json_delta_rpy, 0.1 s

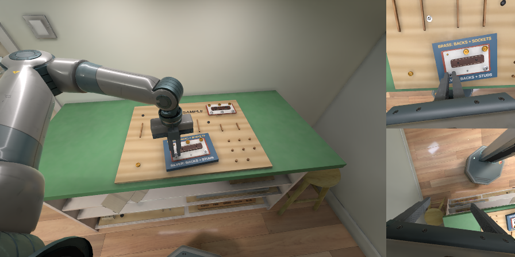R 347 -493 318, 0 0 -100, 0 100 0, 128. L 464 158 67, 0 0 -100, 42 -91 0, 10. Base. Head 12 44. Camera 134 16 542, 70 16 -70, 22 -98 0

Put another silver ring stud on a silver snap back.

{"left": {"position": {"x": 0.2, "y": 0.1, "z": -2.6}, "grip": 0.00}}
